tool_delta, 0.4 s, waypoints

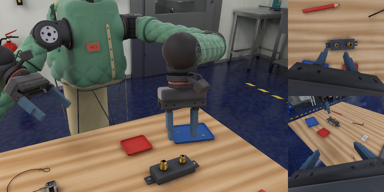R -243 332 596, 77 55 -33, -26 -21 -94, 110. L 99 363 525, 5 97 -25, -99 0 -17, 49. Camera 461, 0 44 90, 100 -1 0

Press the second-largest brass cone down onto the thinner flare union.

R500500500500500500500 L479500479500531501520
